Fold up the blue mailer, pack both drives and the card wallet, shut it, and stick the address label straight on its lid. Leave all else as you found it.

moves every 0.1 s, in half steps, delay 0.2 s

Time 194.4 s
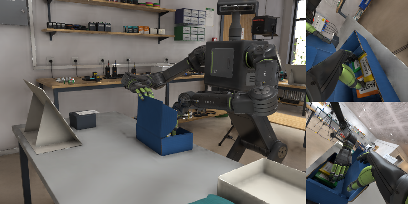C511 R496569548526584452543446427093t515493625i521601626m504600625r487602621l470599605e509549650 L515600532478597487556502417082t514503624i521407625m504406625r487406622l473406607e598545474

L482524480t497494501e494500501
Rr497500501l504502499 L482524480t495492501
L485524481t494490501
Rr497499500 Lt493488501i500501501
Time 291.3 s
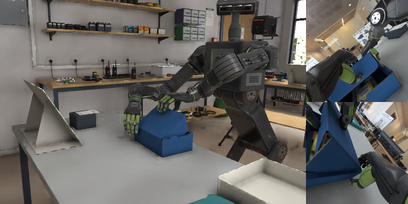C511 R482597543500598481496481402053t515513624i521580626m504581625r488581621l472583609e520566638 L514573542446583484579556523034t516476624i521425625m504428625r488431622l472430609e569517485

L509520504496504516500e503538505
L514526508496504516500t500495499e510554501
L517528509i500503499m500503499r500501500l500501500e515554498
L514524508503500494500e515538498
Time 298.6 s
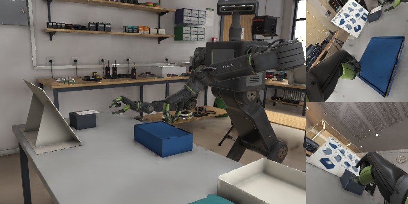C511 R445585600420540456464409483013t515527624i515567625m506544574r490540566l478539560e557582662 L520572507491600501599509490000t515458623i521447625m504450625r488449621l472447609e609505462

R446516570501480497500 L498496480
R469506543502488496500 L500496488501502502500
R493500511
hold
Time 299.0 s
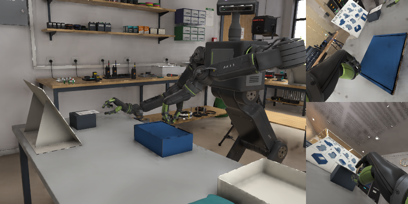C511 R432590617424536446471407479013t515527624i515567625m506544574r490540566l478539560e539569674 L519572503492600501599508486000t515458623i521447625m504450625r488449621l472447609e611504462

L503498501
hold
Rt500502500i500498500
R491500489t500503500i500497500l500500499
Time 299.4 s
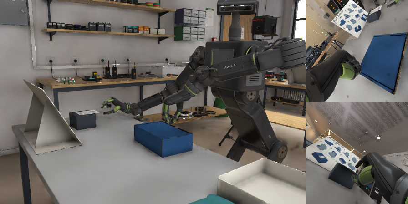C511 R431590618425537445470407478013t515527624i515567625m506544574r490540566l478539560e537568675 L519572502491600501599509485000t515458623i521447625m504450625r488449621l472447609e612504461

R478502473t500501500i500499500l501500500
R472502468t500502500i500498500
R475500473t501506499i501494499m500500498r500500498l500500499
R479500480t500501500i500498500m500500501r499500500l499500500
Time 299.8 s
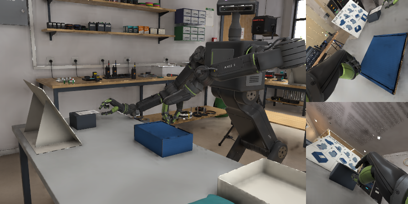C511 R427591615425537445470407478010t515529624i515565625m506543574r490540566l479539559e535568671 L519572502491600501599509485000t515458623i521447625m504450625r488449621l472447609e611504461

R482498485t500503499i500497499m500500499r500500499l500500499
R490496490499500498500t500498500i500501500m500500501r500500501l500500501
Rt500503499i501497499m500500499r500500499l501500500
Rt500505499i501495499m500500497r500500497l501500497
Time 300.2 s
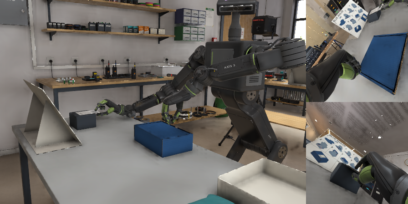C511 R422591610425537445470407478005t515532624i516561625m506543573r490540565l478539559e529567665 L519572502491600501599509485000t515458623i521447625m504450625r488449621l472447609e611504461

R501498502t499498501i499502501m500500499r500500499l501500500
Rt499500501i499500501m500500502r500500502l500500501
Rt500501501i500499501
Ri500496500
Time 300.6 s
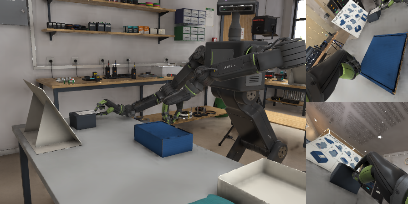C511 R422591610425538445469407478003t515533624i516560625m506543572r490540564l479539558e529567664 L519572502491600501599509485000t515458623i521447625m504450625r488449621l472447609e611504461

Rt500504500i500496500
Rt500504500i500501500
Ri500501500
Rt500504500
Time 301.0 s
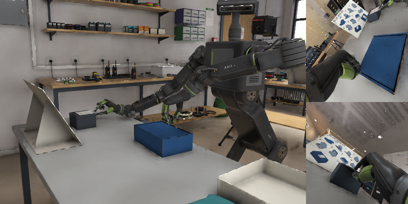C511 R422591610425538445469407478000t515536624i516558626m506543574r490540566l479539559e529567664 L519572502491600501599509485000t515458623i521447625m504450625r488449621l472447609e611504461

Rt500504500
hold
Rt500500499i500498499
Rt500503498i501493498m500500498r500501498l500500499
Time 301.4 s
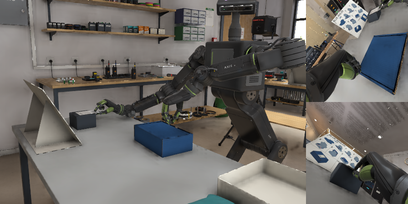C511 R422591610425538445469407478000t515541624i516559626m506543574r490540566l479539559e529567664 L519572502491600501599509485000t515458623i521447625m504450625r488449621l472447609e611504461

Rt500505498i501492498m500500497r500500497l501500497
Rm500500497r500500497
Rm500500497r500500497
Rm500500497r500500497l500500498
Rm500500497r500500497l500500498
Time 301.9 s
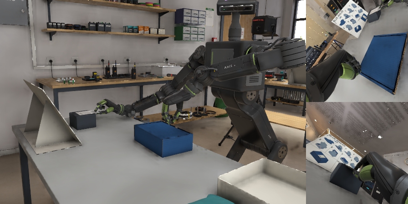C511 R422591610425538445469407478000t515542623i516556625m507544572r490540563l479539557e529567664 L519572502491600501599509485000t515458623i521447625m504450625r488449621l472447609e611504461

Rm500500497r500500497l500500498
Rm500500497l500501498
Rm500500497r500501498
Rm500500497l500501499
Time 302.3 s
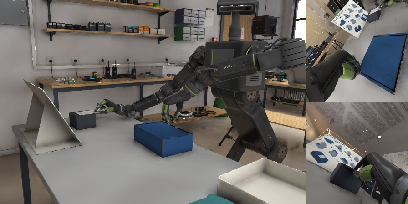C511 R422591610425538445469407478000t515543623i516556625m507544568r490540560l479539554e529567664 L519572502491600502599509485000t515458623i521447625m504450625r488449621l472447609e611504461

Rm500501498l500501499
Rr499501499l500501499
hold
R506492503r500501499
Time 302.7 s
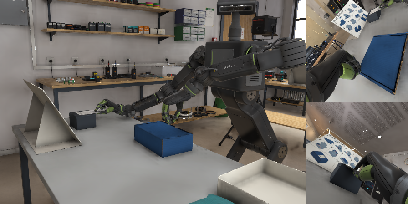C511 R422591610425538445469407478000t515543623i516556625m507545565r490541558l478541553e529567664 L519572502491600501599509485000t515458623i521447625m504450625r488449621l472447609e611504461

R511482507
R519464512494500510500i501494498
R524446518488500519500
R527440515485500522500t501505499
